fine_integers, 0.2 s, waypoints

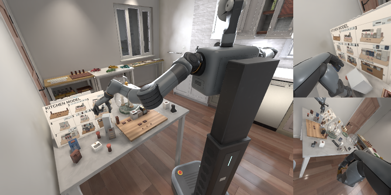R 512 -250 1205, 1 0 -100, 42 91 0, 1, tips 17 35 124, 25 60 125, 6 45 64, -14 43 56. L 261 721 1054, 0 1 -100, -7 -100 -1, 67, tips 17 -5 124, 27 -89 125, 6 -88 125, -13 -40 66. Base. Camera -527 587 1524, 87 -20 -45, -25 -97 -5
51184,-25047,120512,6720,30614,-1,72,1737,3537,12358,2471,6043,12495,560,4474,6382,-1354,4267,5640,26141,72076,105445,-31262,1063,-26,6693,1719,-507,12379,2737,-8859,12490,560,-8840,12489,-1310,-4015,6647,0,0,0

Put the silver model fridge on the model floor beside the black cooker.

51182,-25048,120518,6720,30613,-1,11,1908,4198,12184,2357,5283,12226,560,4472,6391,-1342,4252,5655,26811,72015,104982,-31302,1132,-5,6709,1717,-464,12378,2735,-8878,12489,560,-8858,12491,-1318,-4014,6658,2,0,-3
